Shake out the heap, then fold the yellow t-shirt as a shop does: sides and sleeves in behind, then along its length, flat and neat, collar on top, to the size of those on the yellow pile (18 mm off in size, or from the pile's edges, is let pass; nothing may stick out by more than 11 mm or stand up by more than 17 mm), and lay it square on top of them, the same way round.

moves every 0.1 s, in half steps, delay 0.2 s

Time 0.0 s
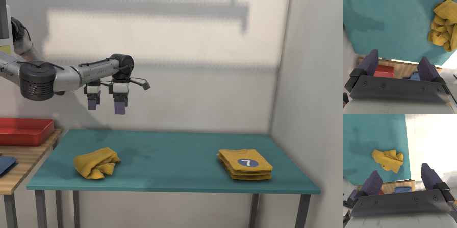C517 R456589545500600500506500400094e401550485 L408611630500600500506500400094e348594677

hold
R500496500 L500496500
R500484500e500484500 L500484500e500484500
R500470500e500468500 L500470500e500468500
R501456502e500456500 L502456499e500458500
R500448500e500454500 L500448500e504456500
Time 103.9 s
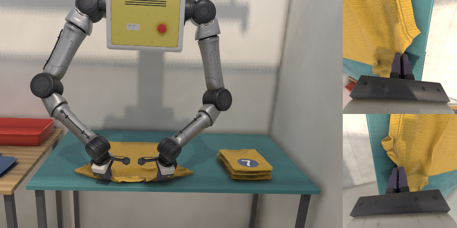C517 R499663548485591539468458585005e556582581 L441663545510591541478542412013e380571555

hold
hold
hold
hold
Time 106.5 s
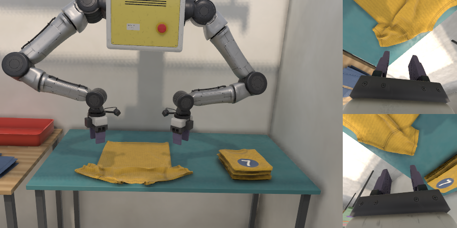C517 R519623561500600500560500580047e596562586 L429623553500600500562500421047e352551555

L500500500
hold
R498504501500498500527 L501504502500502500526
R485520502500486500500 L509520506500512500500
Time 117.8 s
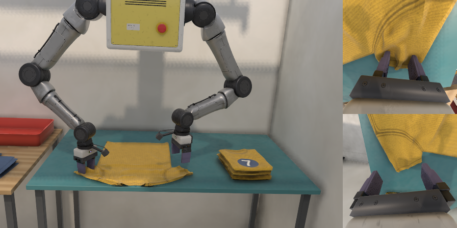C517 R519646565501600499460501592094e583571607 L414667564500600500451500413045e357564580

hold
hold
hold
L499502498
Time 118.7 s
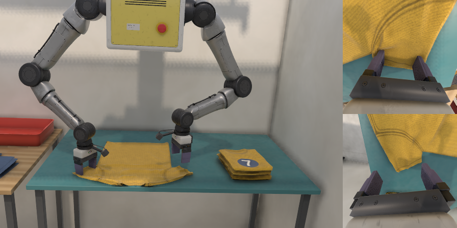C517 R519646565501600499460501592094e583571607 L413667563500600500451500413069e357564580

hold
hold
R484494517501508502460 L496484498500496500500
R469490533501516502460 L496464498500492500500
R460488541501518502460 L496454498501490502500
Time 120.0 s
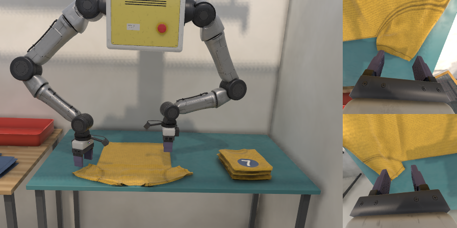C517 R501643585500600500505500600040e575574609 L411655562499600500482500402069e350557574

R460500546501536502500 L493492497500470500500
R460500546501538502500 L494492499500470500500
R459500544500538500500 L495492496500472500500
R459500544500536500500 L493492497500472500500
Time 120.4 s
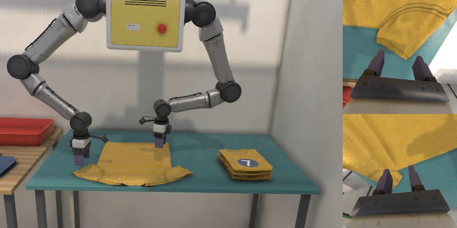C517 R492644594500600501531500595040e570577608 L410654561499600500504500400069e349554571

R458502547500536500500 L493492497500470500500e494490494
R460502546500538500500 L494492499500470500500
R460500546500538500500e465512505 L496492498500470500500
R460500546500536500500 L495492496500470500500
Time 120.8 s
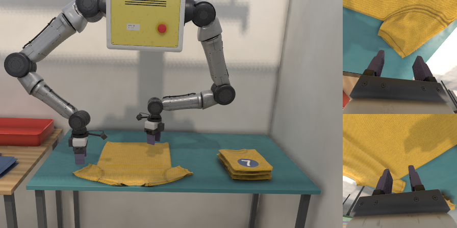C517 R484644603500600500553500585040e563579607 L409652560499600500523500403069e348552569

R458500547501536502500 L493492497500470500500
R458500547501536502500 L494492499500472500500
R460500546500536500500 L495492496500472500500
R460500546500538500500 L493492497502470499500
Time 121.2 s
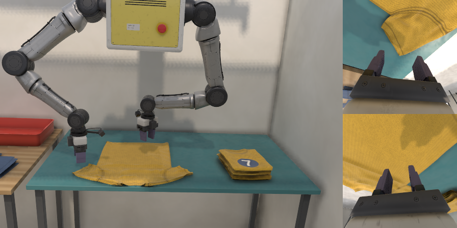C517 R476644612499600500574500567040e555582608 L408650560499600500544500410069e347550566

R459500544500538500500 L493490497500470500500
R459500544500536500500 L493490497500470500500
R458500547500536500500 L496492498500470500500
R460500546500536500500 L494494499501470502500
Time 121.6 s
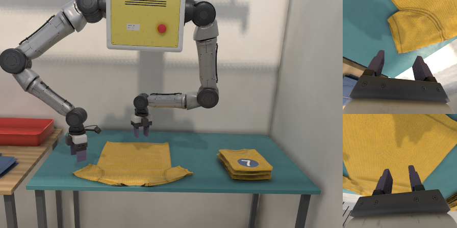C517 R467644622500600500590500545040e545584607 L407649559500600499562500422069e346548563

R460500546501538502500e451500509 L493492497500470500500
R460500546503538501500e451500511 L495492496500470500500
R462500545502534499500 L493492497500474500500
R476500526500522500500 L496494498500484500500
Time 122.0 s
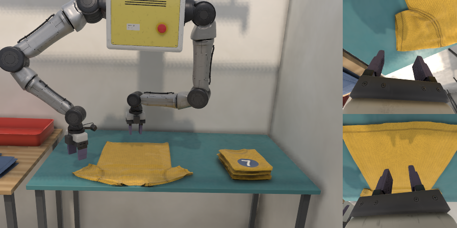C517 R459644632499600500598501518040e535584609 L405647558500600500578500438069e345545560

R492500510 L499498498500494500500
hold
hold
hold
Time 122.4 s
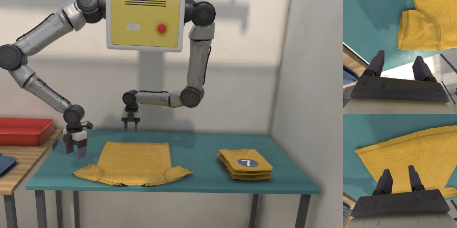C517 R455644636500600500600500505040e531584609 L405646558500600500584500446069e345545559

L502500499 B500501500
L506500501 B500502500
L507500500 B500504500
L512500500 B500506500
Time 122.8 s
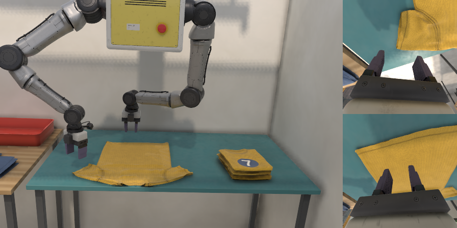C517 R454644636500600500600500506040e530584609 L405646558500600500584500446069e345545559

L514500501 B500508500
L517498501 B500509500
L520500502 B500511500
L524500501 B500512500
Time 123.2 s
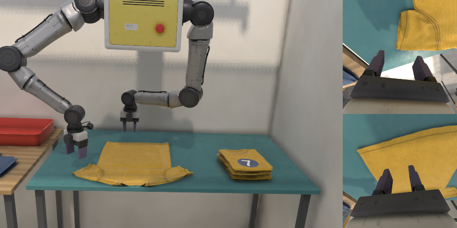C517 R451644636500600500600500506040e527584609 L405646558500600500584500446069e343547559

L524500501 B500513500
L527500502e514516501 B500514500
L530500503e516518500 B500515500
L530500503e517518497 B500516501
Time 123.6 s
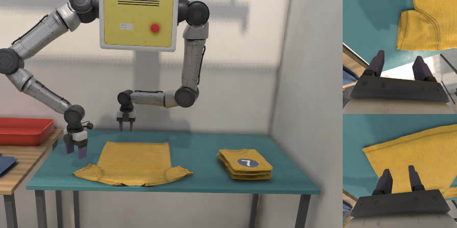C517 R446644636500600500600500506040e522584609 L405646558500600500584500446069e341550558

L531500500e520518495 B500516501
L533500501e520518495 B500517500
L534500502 B500517500
L532500502 B500517500
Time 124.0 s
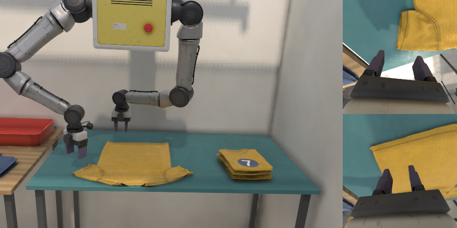C517 R440644636500600500600500506040e515584609 L405646558499600500584500446069e338553556

L532500502 B500517500
L532500502 B499516500
L530500503 B499515500
L531500500 B500515500
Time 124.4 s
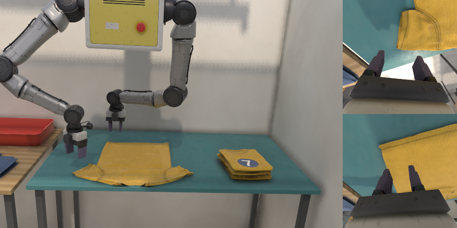C517 R432644635500600501600500506040e508584608 L404646558499600500584500446069e335557554

L528500504 B501514500
L525500503 B500513500
L523500500 B499512500
L521500499 B500510500
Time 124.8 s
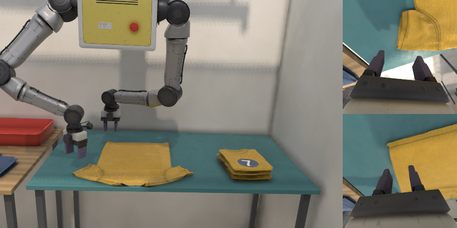C517 R425644635499600501600500506040e502584608 L404646559499600500584500446069e333560553

L515500502 B500509500
L515500505 B500507500
L512500497 B500506501
L507500500 B500504501
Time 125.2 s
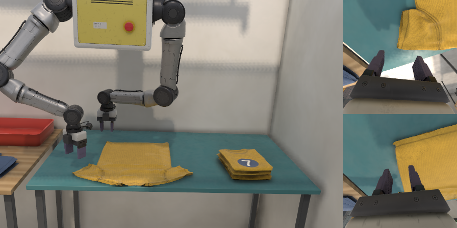C517 R422644635500600501600500506040e498584608 L404646559500600500584500446069e332562552

hold
hold
L503500501
hold
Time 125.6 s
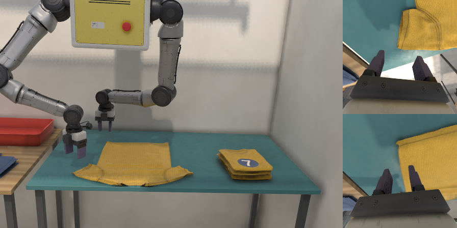C517 R421644635500600501600500506040e497584608 L404646558500600500584500446069e332562551

hold
R501518506501500497490 L503516505499498498461
R504534514500500496500 L508532509498498497500
R503542520500500496500 L510538513498498497500
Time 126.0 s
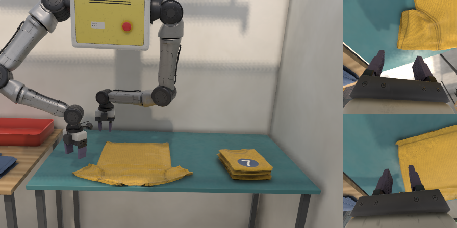C517 R421644635500600501600500506040e496584608 L404646558500600500584500446069e333563552

R503542520500500496500 L510538513497498495500
R503542517500500496500 L509538511497498495500
R503542517500500496500 L507538512500498496500
R503542517501500494500 L510536513498498497500
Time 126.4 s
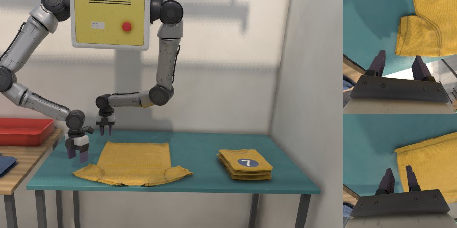C517 R421653638503600500600497506030e492583610 L406655561503600498585496448056e336566554

R502538515 L509534511497498495500
R502530511501500497500 L507528507
R500520504 L501520502
R500516500 L499516498
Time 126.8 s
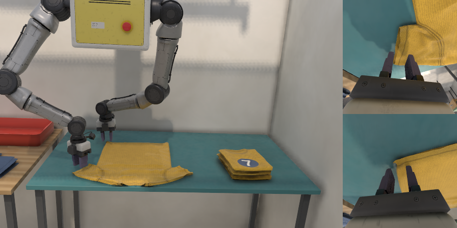C517 R422663642507600500600493506030e487582612 L408663563506600496586493449030e340569556

R499516498 L499516498
R500516500 L500516500
R498514501 L500514500
R500508500
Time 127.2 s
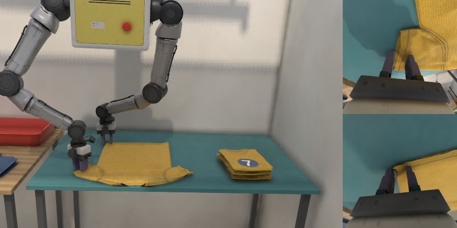C517 R422666642507600500600493506030e485582613 L408666563506600496586493449030e341570556

hold
L500502500
hold
R500502500500500500470 L500500500500500500470
